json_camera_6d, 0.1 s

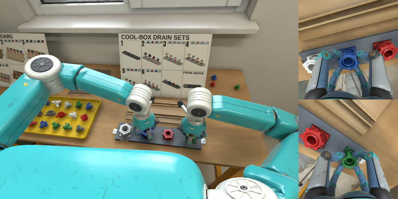R 165 140 622, 9 61 79, 94 21 -28, 31, tips 0 -21 122, 22 0 122, 0 24 122, -24 0 122. L -13 129 653, 8 62 78, 92 -35 18, 46, tips 0 30 122, 25 0 121, 0 -29 122, -25 0 121. Base. Camera 630, -8 -62 -78
{"right": {"position": [0.165, 0.140, 0.622], "rotation": [0.337, -0.762, 0.554, 0.937, 0.214, -0.275], "gripper": 0.031, "thumb": [0.000, -0.021, 0.122], "index": [0.022, 0.000, 0.122], "middle": [0.000, 0.024, 0.122], "ring": [-0.024, 0.000, 0.122]}, "left": {"position": [-0.013, 0.129, 0.653], "rotation": [-0.391, -0.698, 0.599, 0.916, -0.355, 0.185], "gripper": 0.046, "thumb": [0.000, 0.030, 0.122], "index": [0.025, 0.000, 0.121], "middle": [0.000, -0.029, 0.122], "ring": [-0.025, 0.000, 0.121]}, "base": [0.000, 0.000, 0.000]}

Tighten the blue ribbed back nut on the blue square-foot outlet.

{"right": {"position": [0.166, 0.140, 0.624], "rotation": [0.738, -0.571, 0.361, 0.668, 0.543, -0.509], "gripper": 0.016, "thumb": [-0.001, -0.014, 0.120], "index": [0.009, 0.004, 0.117], "middle": [-0.004, 0.005, 0.113], "ring": [-0.004, 0.004, 0.113]}, "left": {"position": [-0.013, 0.131, 0.653], "rotation": [0.077, -0.783, 0.618, 0.993, 0.003, -0.120], "gripper": 0.031, "thumb": [0.000, 0.017, 0.118], "index": [0.013, 0.000, 0.117], "middle": [0.000, -0.011, 0.116], "ring": [-0.012, 0.000, 0.116]}, "base": [0.000, 0.000, 0.000]}
